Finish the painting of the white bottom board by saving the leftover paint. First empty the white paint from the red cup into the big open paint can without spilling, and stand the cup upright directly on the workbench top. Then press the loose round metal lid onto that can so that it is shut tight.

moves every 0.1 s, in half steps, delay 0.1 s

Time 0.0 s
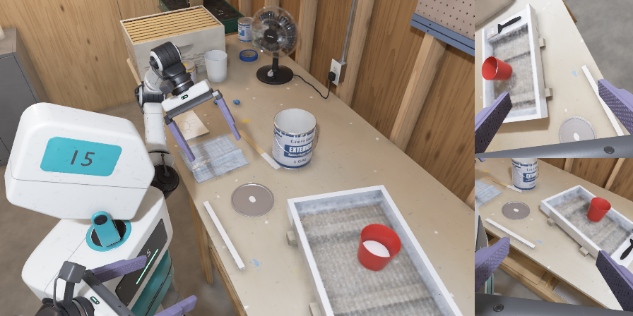C543 R462656337555556562577496436128e418675247 L483659432542582460409540487128e428659502

hold
L507504497
L518510495497498501500
L539520492492494502500
L559532486487490501500
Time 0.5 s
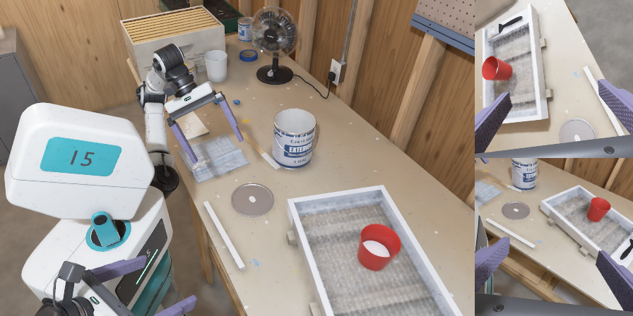C543 R462656337555556562577496436128e418675247 L486660432542581460409539485128e429659503

L577542481484488502500
L588546479483486501500
L593550480483486501500e535522509
L594550478483486501500
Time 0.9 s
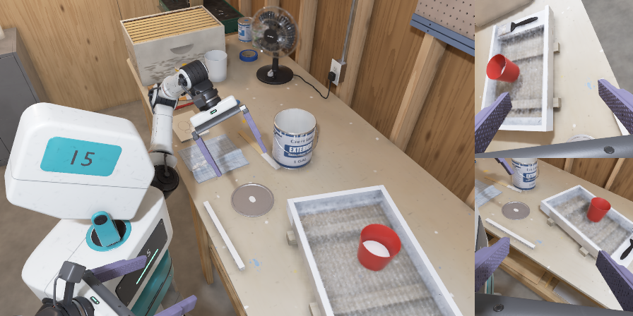C543 R462656337555556562577496436128e418675247 L503670427545577454411535472128e437664505

L594548478483486501500
L594548478480486501500
L595550479480484501500
L595550479483484501500
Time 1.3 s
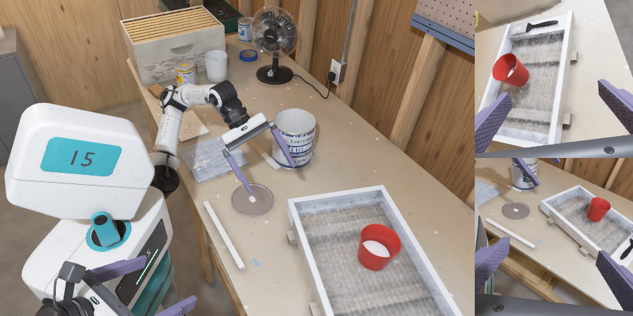C543 R462656337555556562577496436128e418675247 L524681422548571449414529459128e445667506

L595548479483484501500
L595548479481484500500
L595548479481486500500
L595548479483486501500
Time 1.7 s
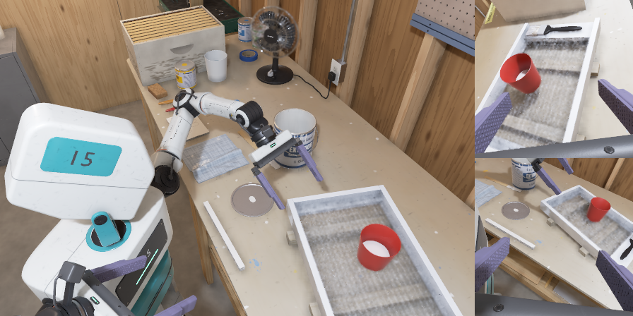C543 R462656337555556562577496436128e418675247 L544692417553565445419521446128e456671505

L581540482486486500500
L560528489488490500500e540538490
L545520494491492499500
L539518492493492500500
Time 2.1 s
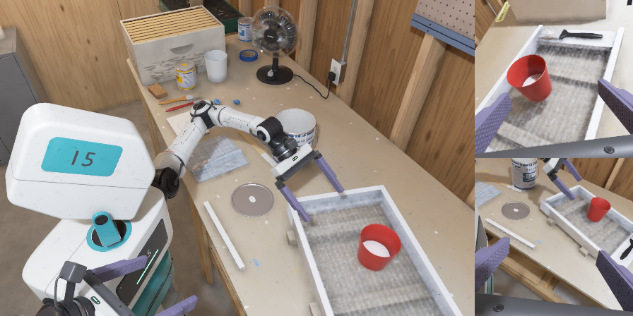C543 R463656337555557562577496436128e418675247 L560700414557560443423514438128e469681503

L540518490493494500500e507454490
L558528488487492501500e518436476
L579540485483488501500e535428461
L586546482483486501500
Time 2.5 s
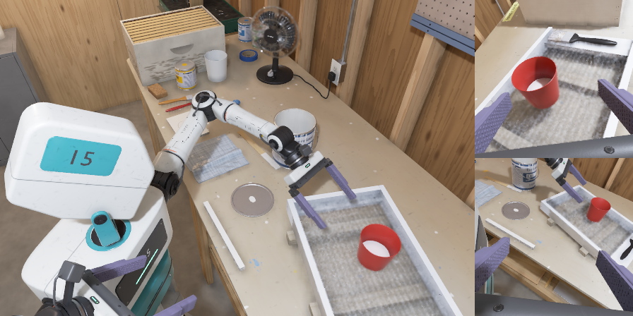C543 R462656337555556562577495436128e418675247 L571706412559556442427508432128e472670500

L581542482486486500500
L564532487488490500500
L540518493491494499500
L520508499496496499500
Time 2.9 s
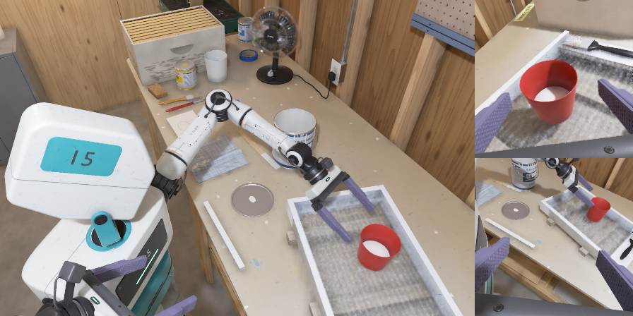C543 R463656337555557562577496436128e418675247 L586715408564551442432501426128e483663490

hold
L502500501
hold
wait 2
L506508494
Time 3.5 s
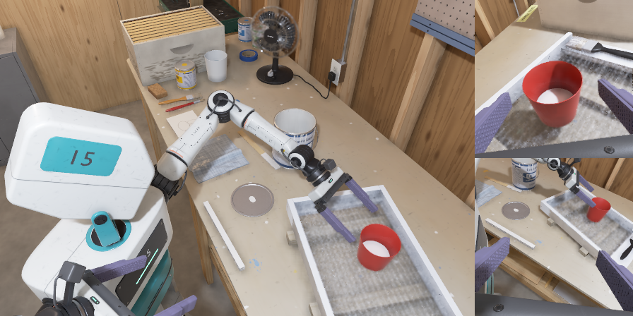C543 R462656337555556562577496436128e418675247 L588715408565550443433500425128e485663489

L514520490
L527536482
L534548474
L537552469
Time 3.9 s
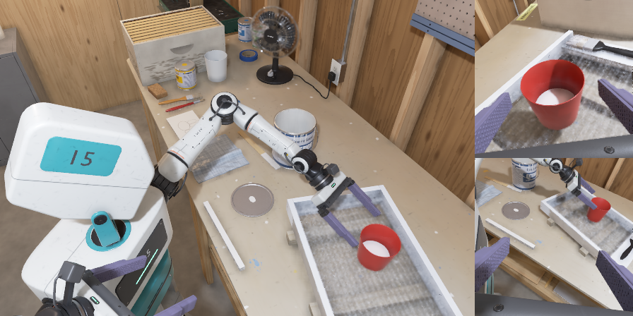C543 R462656337555556562577496436128e418675247 L591720405564550443433500425128e489664486

L538550468
L538550468
L537548469
L530536477
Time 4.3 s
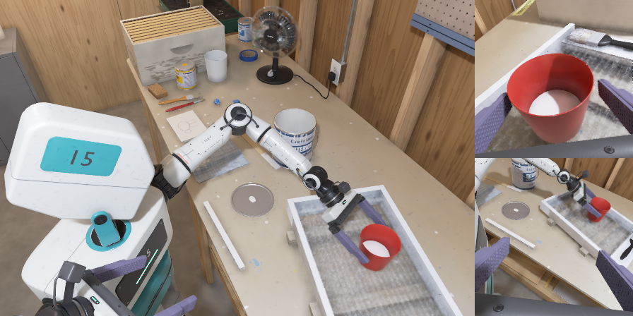C543 R462656337555556562577496436128e418675247 L599731398564551443433500426128e499670478

L519522486498498499500
L507510493
hold
hold
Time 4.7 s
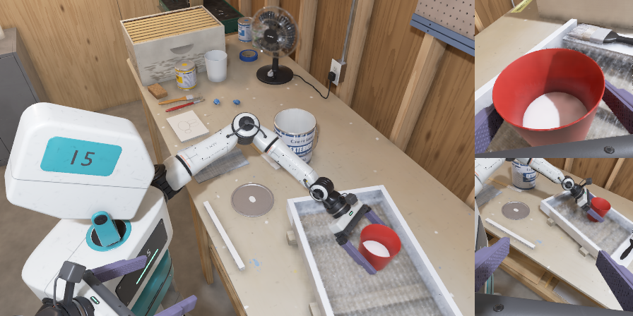C543 R462656337555556562577496436128e418675247 L604737394565550443434500425128e503674473

L502498501500500500460
L500500500500500500460
L500500500500500500460
hold
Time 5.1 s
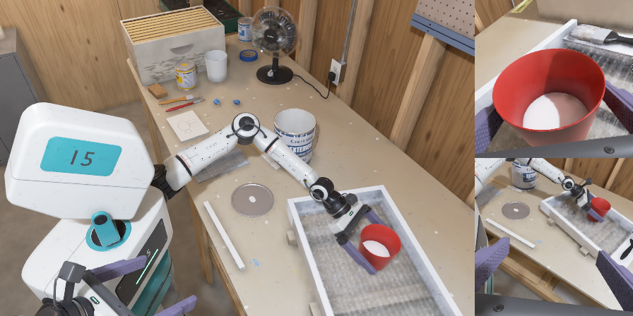C543 R462656337555556562577496436128e418675247 L604737395565550443434500425128e503674473

L500500500500500500478
hold
hold
hold
L499488502
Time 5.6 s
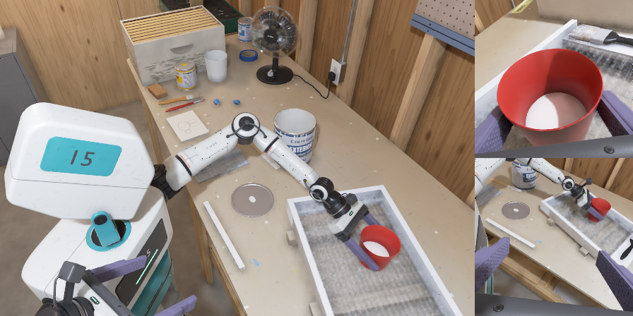C543 R462656337555556562577496436128e418675247 L604737394565550443434500425098e503674473

L499472504
L497442512500498500500
L487426527499496502500
L474432555496490502500
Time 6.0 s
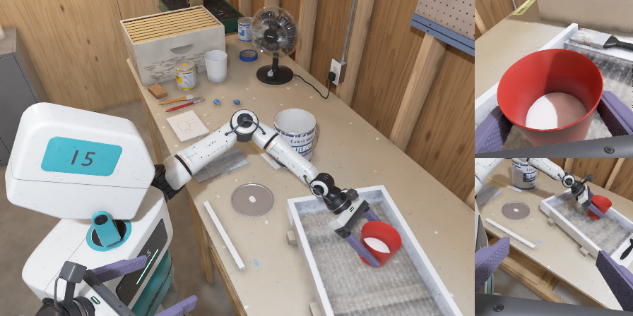C543 R463656337555557562577496436128e418675247 L603731396565550443434500425098e502670474

L462452580494484506500
L456466593493480507500
L453474596494480506500e429454539
L455476597494480506500e423462540
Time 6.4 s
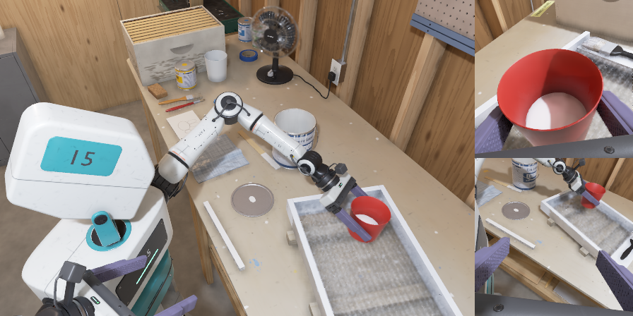C543 R463656337555556562577496436128e418675247 L596719412569550448443494418098e489659483

L454478599494480508500e424474539
L454478599494480508500e421480536
L454478599494480506500e420486534
L456478600494480506500e421490529
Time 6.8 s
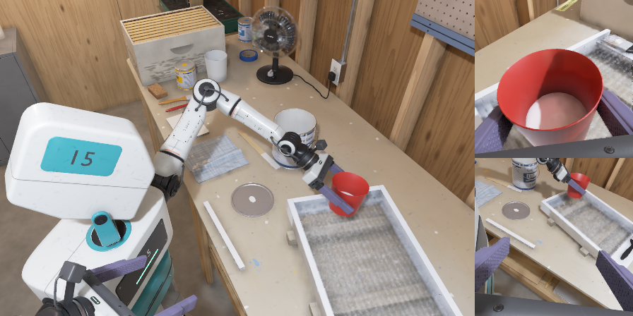C543 R463656337555556562577496436128e418675247 L586714433574551457456488411098e472653493

L455478602496480507500e420494524
L453478601496480507500
L453476601496480507500
L453476601494480508500
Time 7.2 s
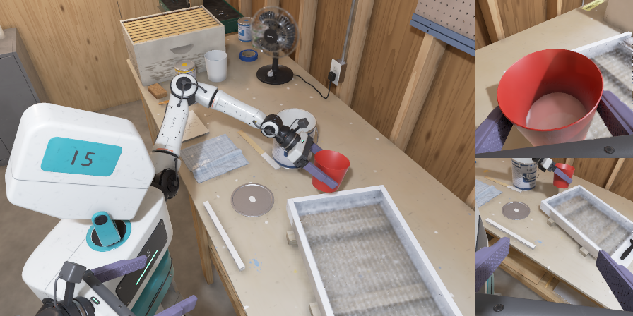C543 R463656337555556562577496436128e418675247 L575709455578553465471482406098e454653499

L455476602493478507500
L453478603494478506500
L452478602496480507500
L452476602496480507500
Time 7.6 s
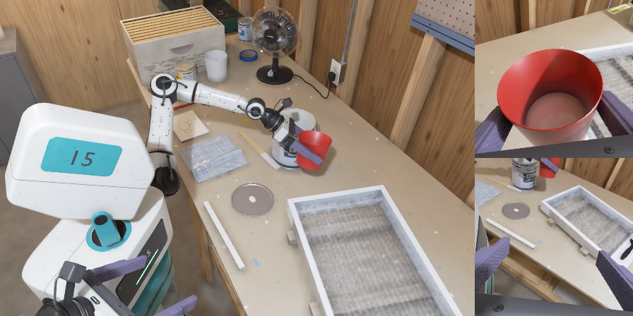C543 R463656337555556562577496436128e418675247 L565705477580555475487476404098e438653501

L453476601496480507500
L456478593496482507500
L461480585495484504500
L472484561496486502500
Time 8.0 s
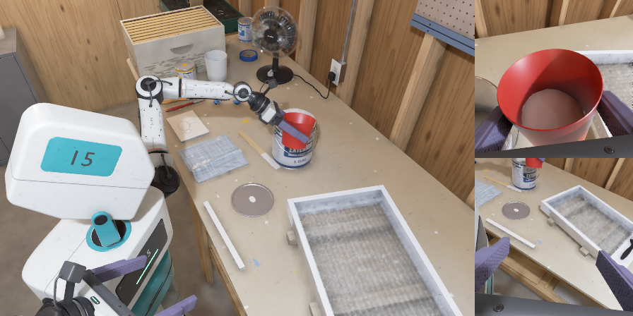C543 R462656337555556562577496436128e418675247 L555700498580558484501471404098e427654500

L483490537498492503500
L492496516501496503500
hold
L500498500
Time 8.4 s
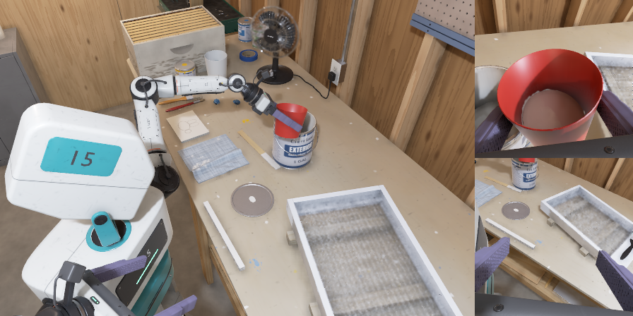C543 R463656337555556562577496436128e418675247 L551698508579559488508469405098e424654499

hold
hold
hold
L503498499497498501500
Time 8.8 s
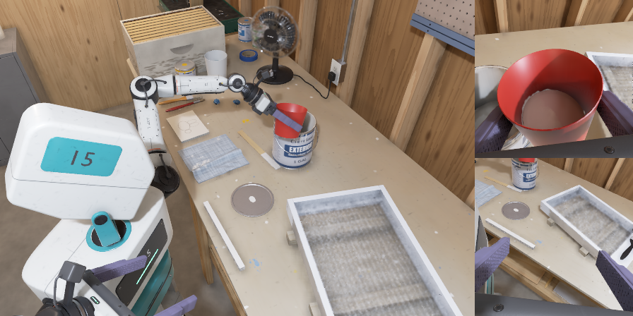C543 R463656337555556562577496436128e418675247 L551698508579560488509470405098e424654499

L504498501492494502500
L511498502485488505500
L515496503481484507500
L518498505477482506500
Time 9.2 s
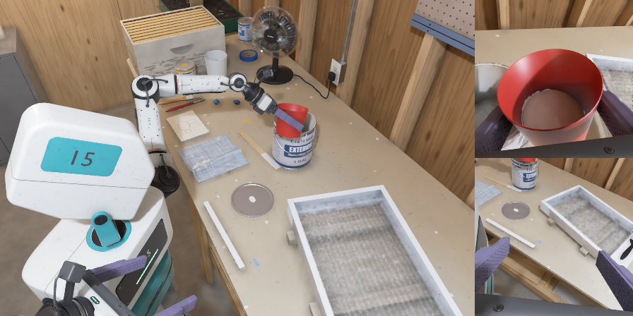C543 R462656337555556562577496436128e418675247 L552698508579560488514464408098e426652499

L520498506473480504500
L521498509472478506500
L522498510473478504500
L521498509472478503500
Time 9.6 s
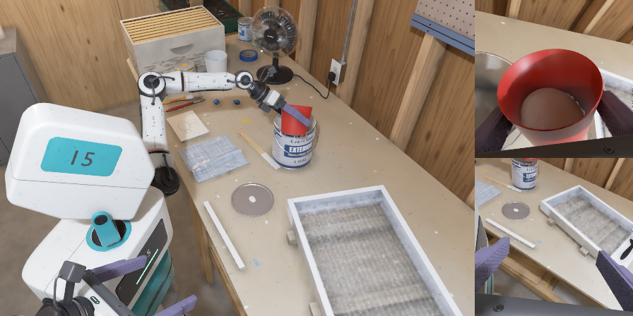C543 R462656337555556562577496436128e418675247 L556698509578562488529448420098e431650498

L518500509473478501500
L518500509473478501500
L516498508471478500500
L516494508471478497500
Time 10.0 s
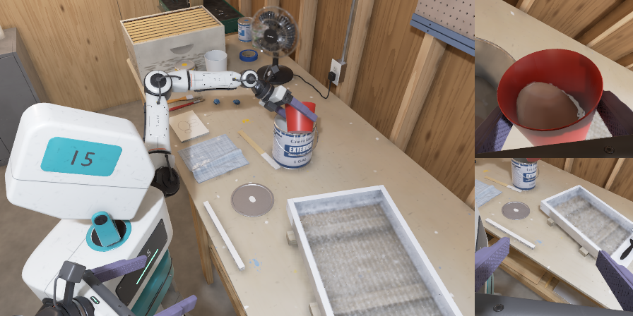C543 R462656337555556562577496436128e418675247 L561698511579561488542433439098e436649498

L514494507472480496500
L514494507472480496500
L515492510470482495500
L511494512470482495500
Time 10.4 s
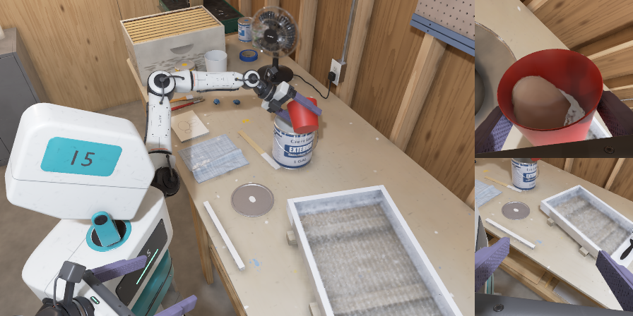C543 R463656337555556562577496436128e418675247 L564697513582556488549421463098e438649498

L509494515471482493500
L508494517471482490500
L506496520469484489500
L503496521469486489500
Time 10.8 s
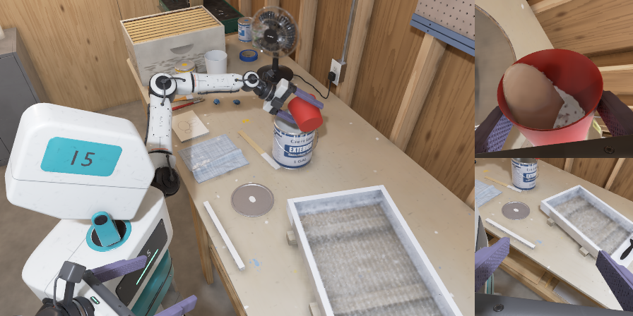C543 R463656337555556562577496436128e418675247 L567696516587548487547412489098e438653501

L500494522469488489500
L499494523470488487500
L497496522470488487500
L496498521470490487500
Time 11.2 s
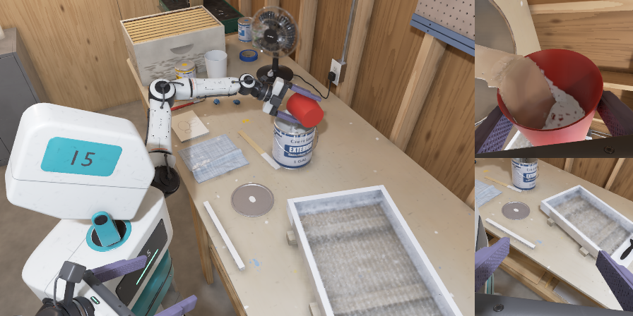C543 R463656337555556562577496436128e418675247 L567695521592537486539409515098e436661504

L495498523469490485500
L494498520469492485500
L493498517469494485500
L495496516472496484500
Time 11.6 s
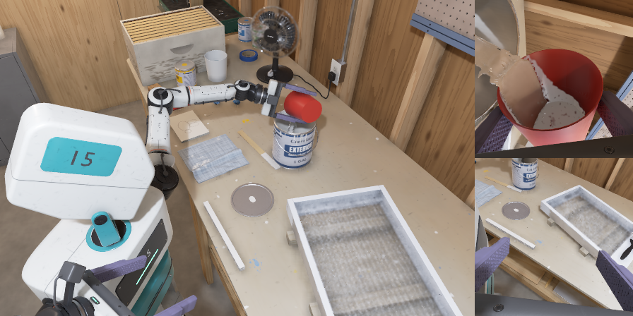C543 R462656337555556562577496436128e418675247 L566694526596523486527412540097e432671507

L495494516476496486500
L495494511482498491500
L497496505489500495500
hold
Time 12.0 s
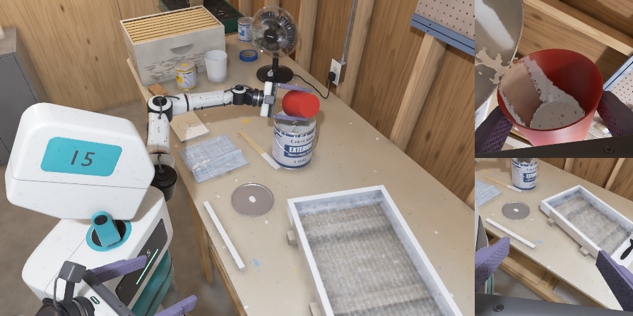C543 R462656337555556562577496436128e418675247 L565693529598510485517419556097e430679508

hold
hold
hold
hold
